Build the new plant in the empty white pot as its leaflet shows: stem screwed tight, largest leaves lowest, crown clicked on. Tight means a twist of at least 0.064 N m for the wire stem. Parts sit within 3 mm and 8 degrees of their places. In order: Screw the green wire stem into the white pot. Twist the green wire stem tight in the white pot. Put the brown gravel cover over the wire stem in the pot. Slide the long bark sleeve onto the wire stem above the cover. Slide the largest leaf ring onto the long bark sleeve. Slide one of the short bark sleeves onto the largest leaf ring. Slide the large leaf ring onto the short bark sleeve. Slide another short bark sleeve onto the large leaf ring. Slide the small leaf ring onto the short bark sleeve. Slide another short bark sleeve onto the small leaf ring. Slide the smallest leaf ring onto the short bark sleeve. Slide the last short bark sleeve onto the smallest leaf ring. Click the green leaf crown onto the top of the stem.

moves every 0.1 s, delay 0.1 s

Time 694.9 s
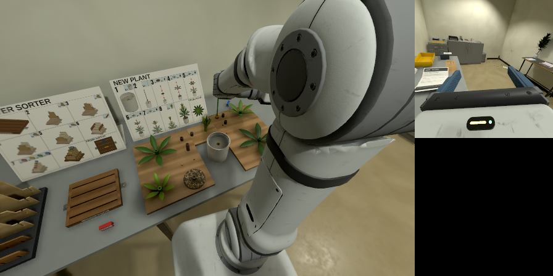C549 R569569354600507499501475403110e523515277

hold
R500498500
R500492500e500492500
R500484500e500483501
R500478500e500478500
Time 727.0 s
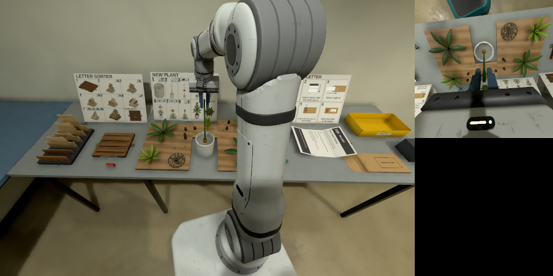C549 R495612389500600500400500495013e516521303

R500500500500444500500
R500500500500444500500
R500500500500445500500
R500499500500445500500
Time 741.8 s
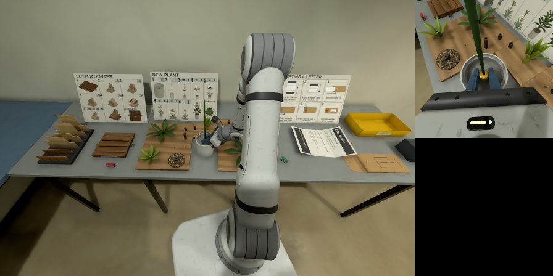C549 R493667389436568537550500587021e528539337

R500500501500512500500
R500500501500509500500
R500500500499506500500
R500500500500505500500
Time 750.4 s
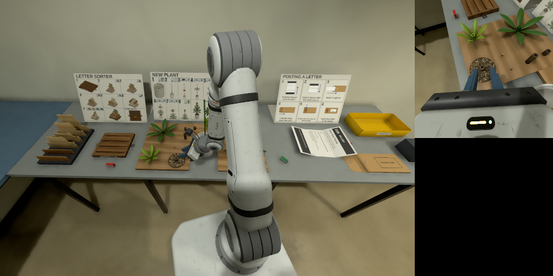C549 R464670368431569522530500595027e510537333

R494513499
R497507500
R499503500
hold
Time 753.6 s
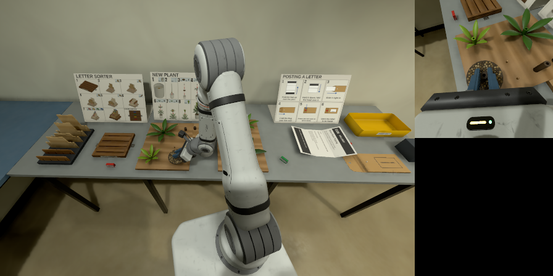C549 R457672370430568522531500595016e503542336

R531457498500505501500
R533458498500505500500
R534460499500505500500
R535460499500505500500
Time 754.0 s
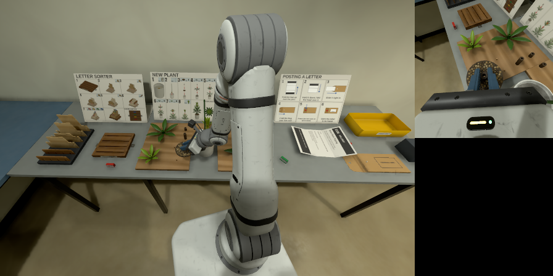C549 R470654369432568528538500592016e514528320

R535460501500504500500
R535460502500504500500
R535460504500504500500
R535460505500504500500
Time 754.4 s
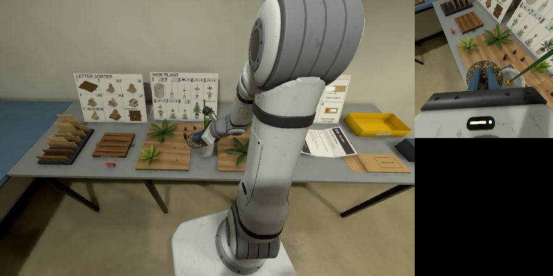C549 R485637369434567533544500590016e523519301

R534459507500504500500
R532458509500505500500
R531458511500505499500
R529457514500505499500
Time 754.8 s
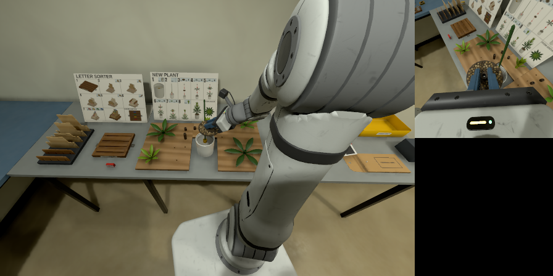C549 R499619372436567537550500586016e526516284

R526458518499505500500
R521460519499505500500
R514466519500505500500
R507473517500504499500
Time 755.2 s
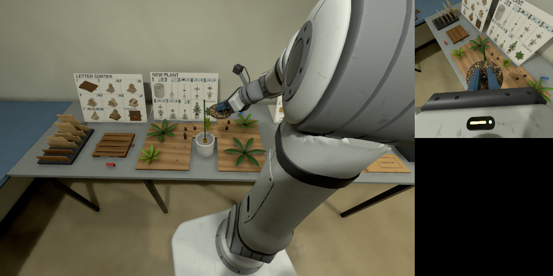C549 R510602379439568541556501583016e525515276

R502484512500503500500
R500492508500502500500
R500496503
R500498501
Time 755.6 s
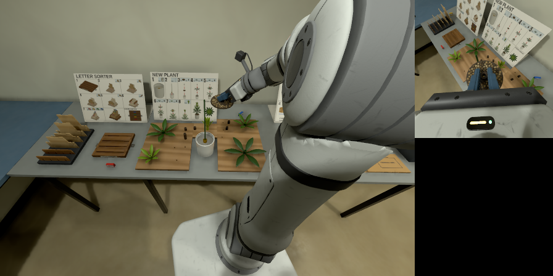C549 R511596384441569543560500580016e525515276

hold
hold
hold
R500499500
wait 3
R494500502
R487500505
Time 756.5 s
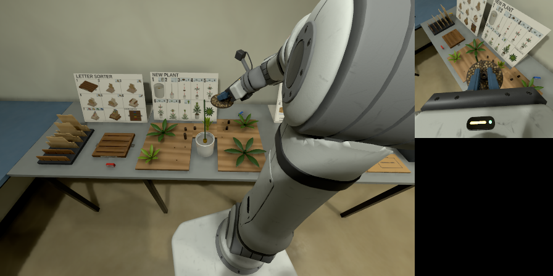C549 R511595384441568543560500580016e525515276

R479499507
R475498508
R473498508
R474499508
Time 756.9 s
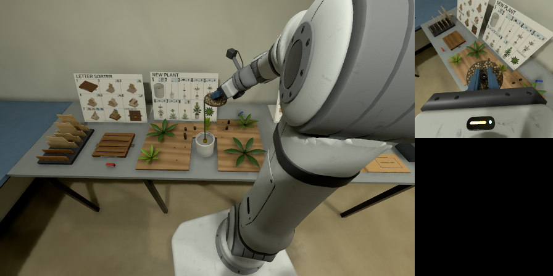C549 R503595387442569543560500580016e525515277

R479501507
R485503505
R492506502
R498509501
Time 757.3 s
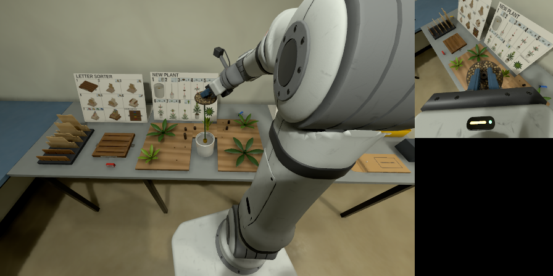C549 R494596390442569543560500580016e524515279

R500512500
R500515500
R500524499501500500500
R500533500
